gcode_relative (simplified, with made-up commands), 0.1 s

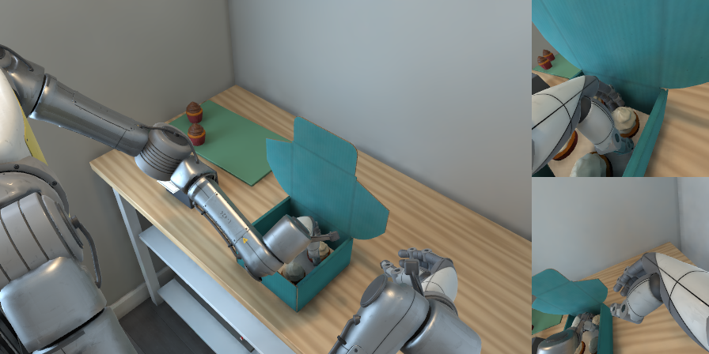R 574 -389 311, 4 85 -52, 98 -13 -14, 22, tips 15 32 134, 25 69 135, 6 70 135, -11 70 131. L 614 -132 49, 30 -16 -94, -47 -88 0, 63, tips 12 -11 134, 26 -90 135, 7 -90 135, -11 -43 71. Base. Camera 137 -692 966, 38 63 -67, 84 -54 -3

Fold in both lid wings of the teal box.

T2 G91 G1 X0.0 Y0.2 Z6.4 A-0.4 B-0.3 C-0.2 S62.6
